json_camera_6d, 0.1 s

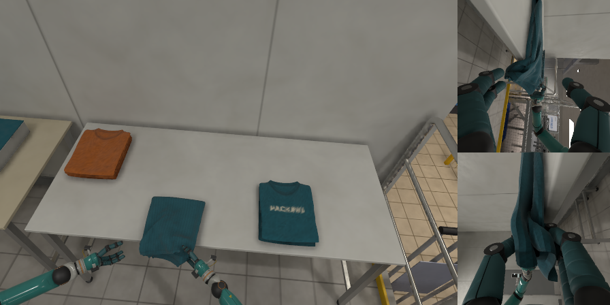R -200 443 1359, -69 -57 45, -4 64 76, 3, tips 0 -12 146, 12 8 147, -12 8 148. L -483 431 1319, 82 -27 51, 21 -68 -70, 94, tips 0 56 146, 12 -55 147, -12 -55 147. Base. Camera 1332, 4 -67 -74
{"right": {"position": [-0.200, 0.443, 1.359], "rotation": [0.723, -0.511, 0.464, -0.036, 0.643, 0.765], "gripper": 0.003, "thumb": [0.000, -0.012, 0.146], "index": [0.012, 0.008, 0.147], "middle": [-0.012, 0.008, 0.148]}, "left": {"position": [-0.483, 0.431, 1.319], "rotation": [-0.539, -0.679, 0.499, 0.210, -0.682, -0.701], "gripper": 0.094, "thumb": [0.000, 0.056, 0.146], "index": [0.012, -0.055, 0.147], "middle": [-0.012, -0.055, 0.147]}, "base": [0.000, 0.000, 0.000]}

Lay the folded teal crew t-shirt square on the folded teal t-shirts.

{"right": {"position": [-0.200, 0.443, 1.359], "rotation": [0.723, -0.512, 0.464, -0.036, 0.643, 0.765], "gripper": 0.000, "thumb": [0.000, 0.021, 0.126], "index": [0.012, -0.016, 0.134], "middle": [-0.012, -0.018, 0.133]}, "left": {"position": [-0.486, 0.441, 1.334], "rotation": [-0.581, -0.634, 0.510, 0.100, -0.677, -0.729], "gripper": 0.095, "thumb": [0.000, 0.056, 0.146], "index": [0.012, -0.056, 0.147], "middle": [-0.012, -0.055, 0.147]}, "base": [0.000, 0.000, 0.000]}
